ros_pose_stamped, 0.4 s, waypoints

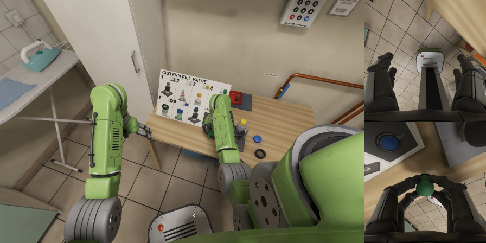R 475 -304 90, 1 -1 -100, -88 -48 0, 15, tips 19 -15 146, 18 15 145, -18 17 146, -18 -17 146. L 451 90 266, 0 0 -100, 0 -100 0, 126, tips 18 74 147, 18 -74 147, -18 -74 147, -18 74 147. Base. Camera 102 -21 842, 54 -16 -82, -29 -96 0
right_pose: {position: {x: 0.4751, y: -0.3040, z: 0.0898}, orientation: {x: 0.859, y: -0.512, z: 0.004, w: 0.001}}
right_gripper: {position: 0.0145}
right_thumb: {thumb_x: 0.0187, thumb_y: -0.0151, thumb_z: 0.1457}
right_index: {index_x: 0.0184, index_y: 0.0154, index_z: 0.1453}
right_middle: {middle_x: -0.0184, middle_y: 0.0166, middle_z: 0.1458}
right_ring: {ring_x: -0.0184, ring_y: -0.0171, ring_z: 0.1460}
left_pose: {position: {x: 0.4505, y: 0.0897, z: 0.2662}, orientation: {x: -1.000, y: 0.000, z: 0.001, w: 0.001}}
left_gripper: {position: 0.1261}
left_thumb: {thumb_x: 0.0184, thumb_y: 0.0740, thumb_z: 0.1466}
left_index: {index_x: 0.0184, index_y: -0.0741, index_z: 0.1465}
left_middle: {middle_x: -0.0184, middle_y: -0.0741, middle_z: 0.1465}
left_ring: {ring_x: -0.0184, ring_y: 0.0741, ring_z: 0.1465}
base: {forward: 0.0000, left: 0.0000, turn_left: 0.000}

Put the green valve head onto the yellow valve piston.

right_pose: {position: {x: 0.4644, y: -0.3435, z: 0.1975}, orientation: {x: 0.859, y: -0.511, z: 0.000, w: 0.002}}
right_gripper: {position: 0.0000}
right_thumb: {thumb_x: 0.0180, thumb_y: -0.0058, thumb_z: 0.1426}
right_index: {index_x: 0.0184, index_y: 0.0034, index_z: 0.1413}
right_middle: {middle_x: -0.0184, middle_y: 0.0014, middle_z: 0.1398}
right_ring: {ring_x: -0.0184, ring_y: -0.0010, ring_z: 0.1400}
left_pose: {position: {x: 0.4505, y: 0.0898, z: 0.2662}, orientation: {x: -1.000, y: 0.000, z: 0.001, w: 0.001}}
base: {forward: -0.0002, left: 0.0001, turn_left: 0.000}
